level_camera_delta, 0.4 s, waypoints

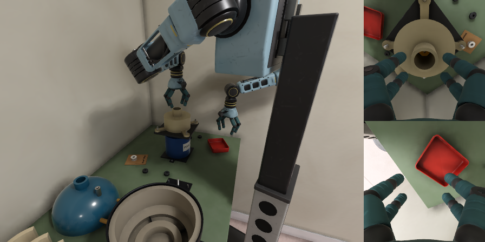R 251 457 919, 0 100 0, -68 0 74, 61, tips 18 -39 131, 19 38 131, -19 38 131, -19 -38 131. L -27 297 894, 0 100 0, -91 -1 -42, 55, tips 18 35 131, 19 -35 131, -19 -36 131, -19 36 131. Base. Camera 594, 0 40 91, 100 1 0

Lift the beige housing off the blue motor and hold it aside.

R499500500500500500500t500500500i500500500m500501500r500500500 L501517498i500499500m500500500r500500500 B500500500
